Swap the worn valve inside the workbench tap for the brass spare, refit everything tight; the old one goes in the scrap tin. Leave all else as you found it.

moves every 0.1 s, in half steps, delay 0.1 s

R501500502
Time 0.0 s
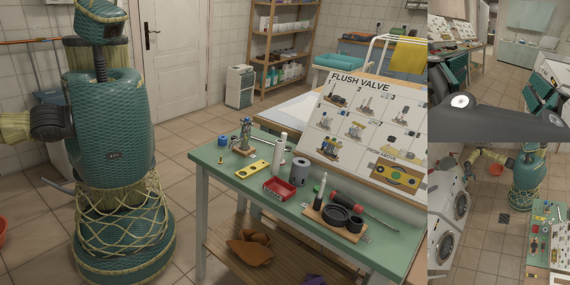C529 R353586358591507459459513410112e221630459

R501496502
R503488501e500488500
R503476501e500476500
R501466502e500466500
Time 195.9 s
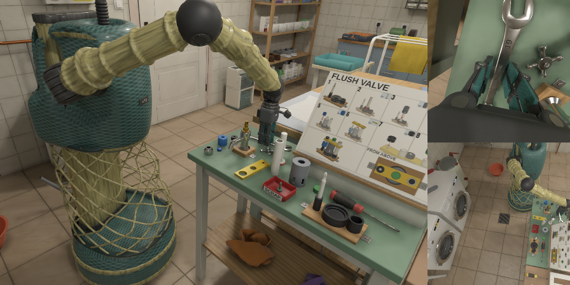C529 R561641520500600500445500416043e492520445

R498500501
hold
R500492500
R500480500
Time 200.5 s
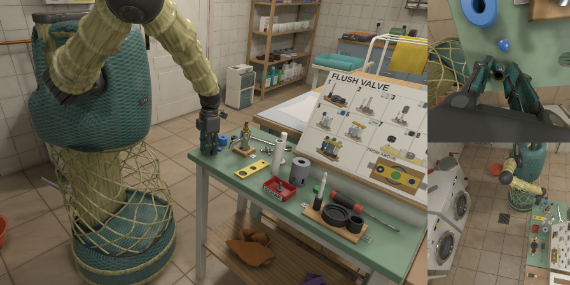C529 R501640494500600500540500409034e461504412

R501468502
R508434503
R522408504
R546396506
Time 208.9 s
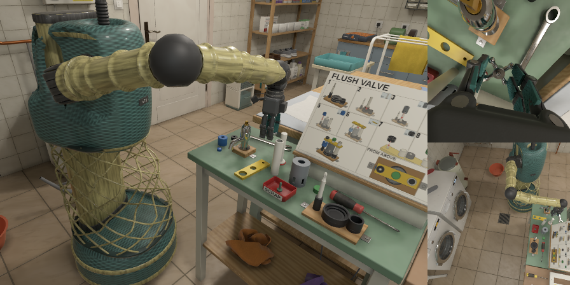C529 R558618499500600500545500589049e481537411

R432412499500434500500
R420440499499444503500
R420466499499456503500
R439496500501470502500
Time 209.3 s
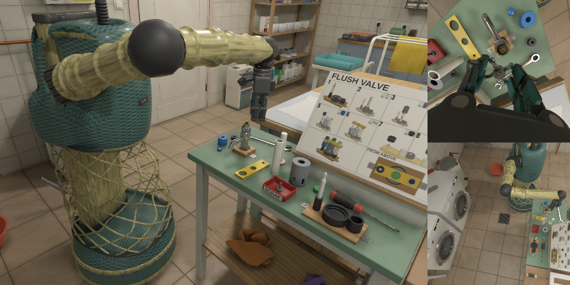C529 R545602499501600500505500600049e472529404

R462514500501482502500
R482516500
hold
hold
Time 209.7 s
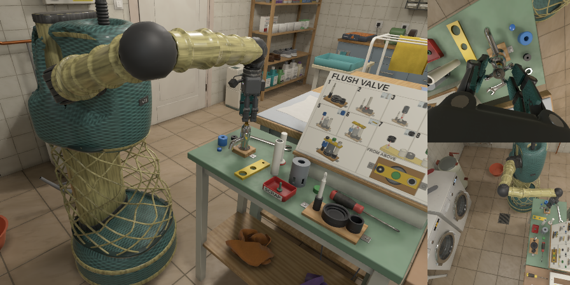C529 R536603499500600500490500599049e469530400

hold
R500512500
R500522500
R498524501
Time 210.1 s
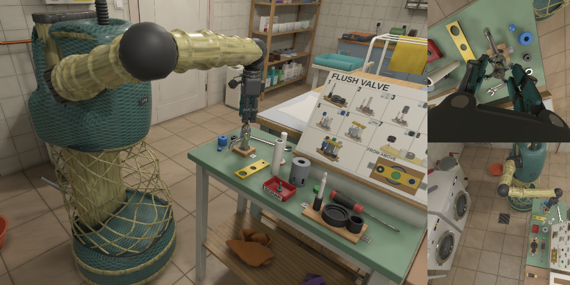C529 R536604499500600500490500599049e469530400

R499520503
R500516500
R500512500
R500506500
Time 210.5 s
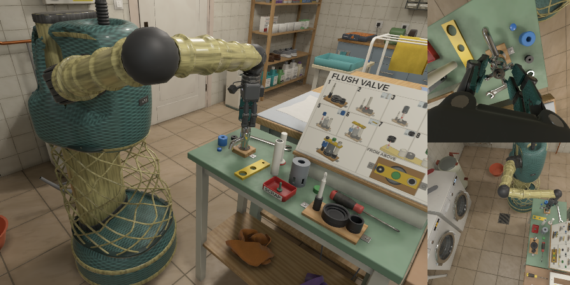C529 R536609499500600500490500599049e470532400

hold
hold
R500504500500500500516
hold
hold
